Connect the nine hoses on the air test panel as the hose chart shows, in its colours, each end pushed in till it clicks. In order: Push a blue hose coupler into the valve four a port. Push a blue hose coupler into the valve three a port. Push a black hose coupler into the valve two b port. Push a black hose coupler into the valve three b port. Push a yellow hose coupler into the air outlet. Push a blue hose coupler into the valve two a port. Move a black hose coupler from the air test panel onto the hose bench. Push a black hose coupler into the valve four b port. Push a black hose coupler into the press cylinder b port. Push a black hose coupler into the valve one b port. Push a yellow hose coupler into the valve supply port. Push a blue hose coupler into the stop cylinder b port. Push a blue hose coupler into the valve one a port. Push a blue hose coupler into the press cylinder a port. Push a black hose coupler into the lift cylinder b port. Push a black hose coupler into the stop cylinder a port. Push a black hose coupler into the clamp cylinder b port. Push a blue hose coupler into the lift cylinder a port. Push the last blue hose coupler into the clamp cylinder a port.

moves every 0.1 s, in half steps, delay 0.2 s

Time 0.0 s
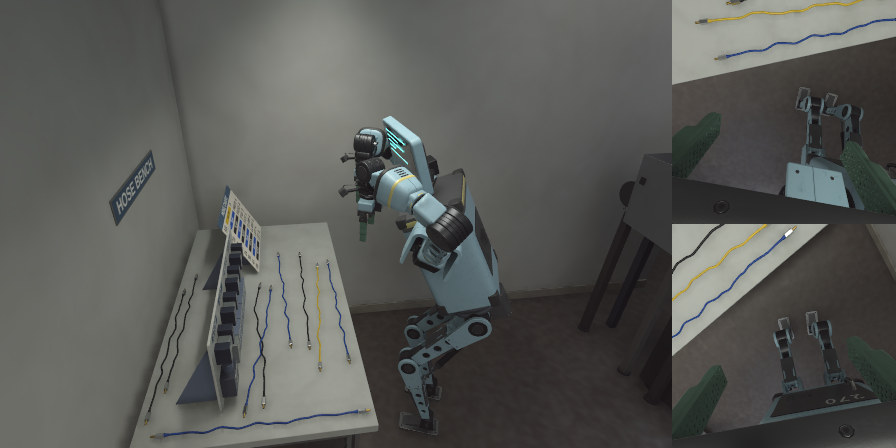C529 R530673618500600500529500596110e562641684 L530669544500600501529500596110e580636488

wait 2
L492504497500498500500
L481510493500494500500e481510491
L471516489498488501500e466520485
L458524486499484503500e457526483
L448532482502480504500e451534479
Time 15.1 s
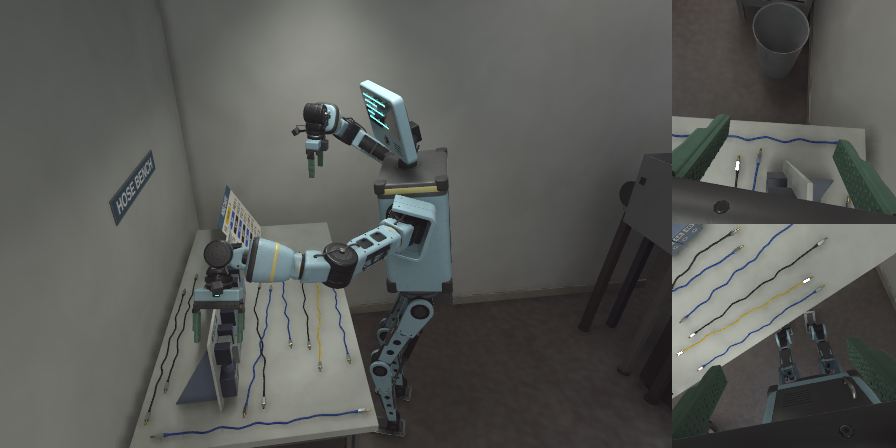C529 R485646618500600500520500598110e517621681 L433690436500587450400500500073e508658472

R515524619500490500500e565484607 L586570509506502504460
R515526619499490498500e563498599 L592570504505500502460
R513528619499490498500e562510592 L589572501505500502460
R511526620500492500500e559522585 L571578507503502501466
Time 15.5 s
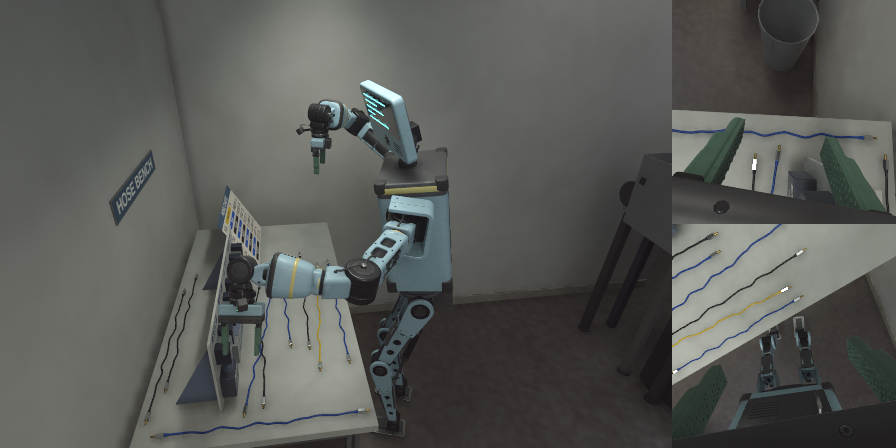C529 R488652643500600500513500599110e531618704 L450706438498588453400498501059e528663461

R511528620502492499500e553538581 L552588511
R513528619502492499500e553540572 L514590520499500498500
R511528618502490499500 L479592527498498496500
R511524620500490500500 L448584535
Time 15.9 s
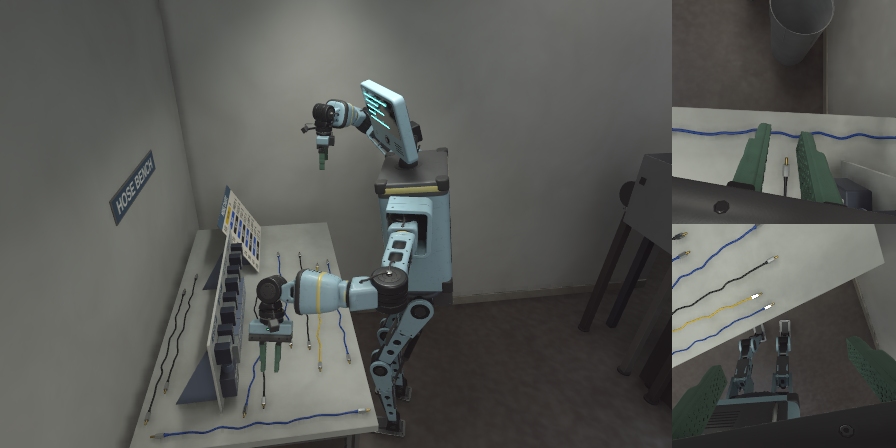C529 R491657666500600500508500600110e543625722 L461721439497588453400497502025e537664458

R511528618500490500500 L432576538497498499500
R512526613502492499500e555536543 L425568537497498499500
R511524605502492499500 L426564534497500499500
R507518578 L436558527497500499500
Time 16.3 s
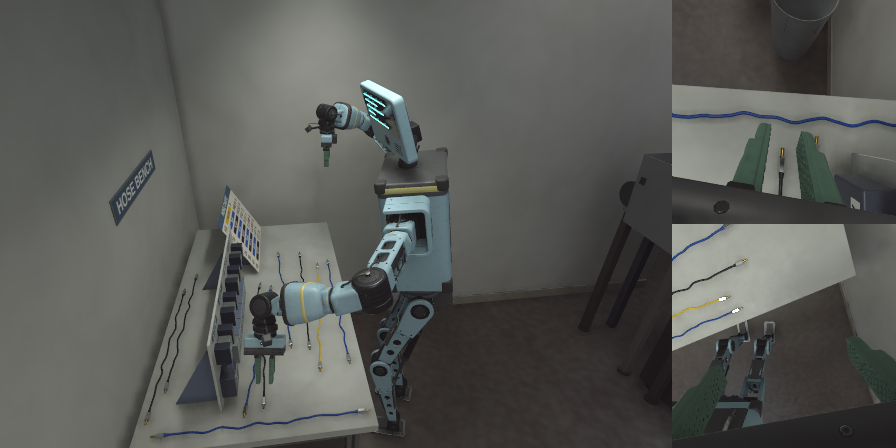C529 R494664695500600499499501600110e556635734 L447741448500587451400500500025e520669465

R506512550501498502500 L451552523
R495506522 L450554521
R481504502 L454548515
R478504495 L485512496501500497500 B500500500
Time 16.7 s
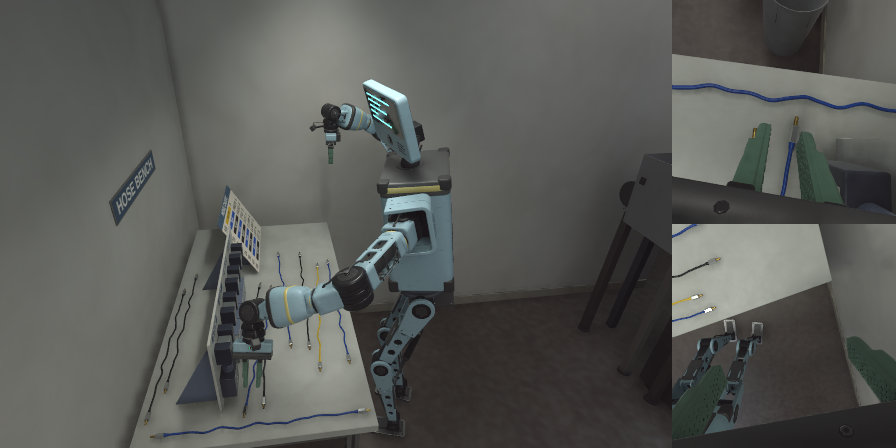C529 R499666708499600499496501600110e562639737 L441749452494586450400491497025e513673470

L489508494499500494500 B500500500
hold
hold
L493500494501498482500
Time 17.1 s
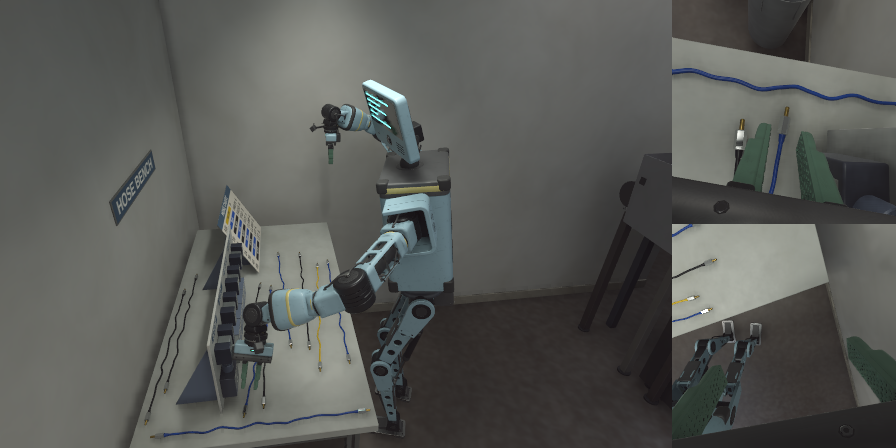C529 R496667707500600500497500600110e561639738 L439750452486586450401483498025e516673467

L493502494
L491502495
L496502495
L497502497
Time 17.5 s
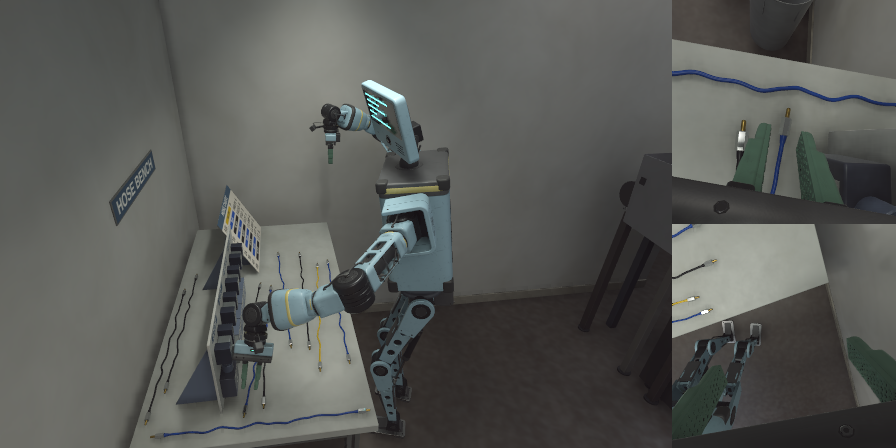C529 R497666707499600500497500600110e562639738 L440750452489586449401487498025e515673468

L498502496
R497500497 L499502498
L501500497
hold
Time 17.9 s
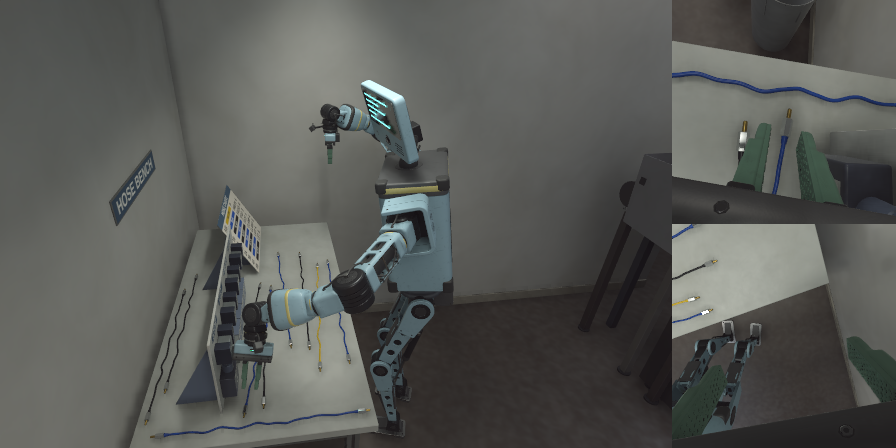C529 R496667707500600500497500600110e561639737 L440750452491586449401488498025e515673468

L502500499
L502498499
R497502497500502500460 L504498500
R489510490499510503460 L509498500
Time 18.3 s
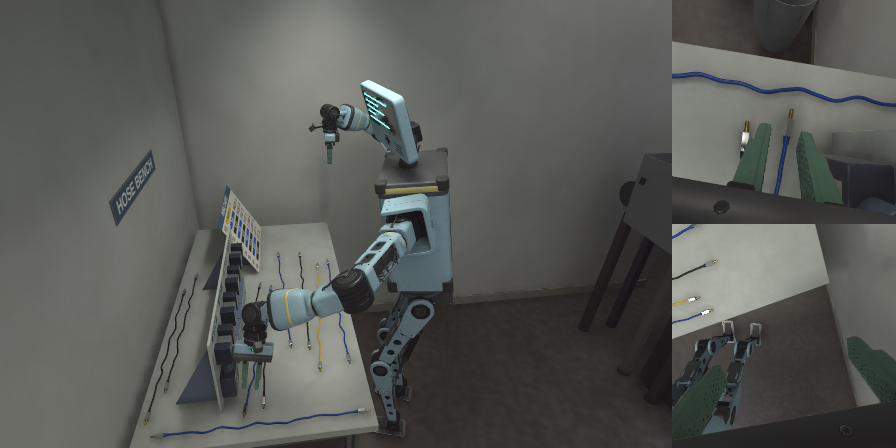C529 R496667707500600500497500600110e561639737 L441750452493586450401490497025e515673468

R478520477500520504460 L518498501
R466530465502534508460 L530498504501500497500
R458536456503550512460 L542496509500500496500
R456538457504560514465 L550490519500500491500
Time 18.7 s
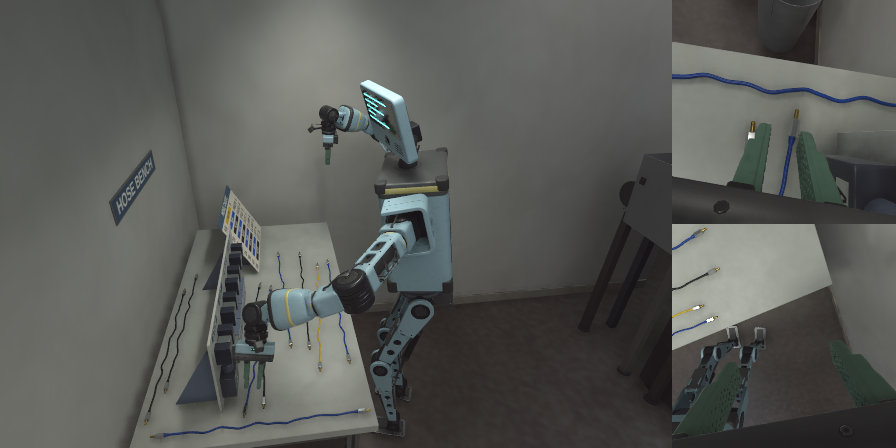C529 R493669704497600500508500600067e558639736 L444750452494586450400491497025e517672467

R457538460507562515500e467490482 L554482532500500487500
R458536462509564516500e462484476 L554474550500500487500
R459536459509566516500 L552470566499500489500
R458540458510566513500 L546470580499498494500
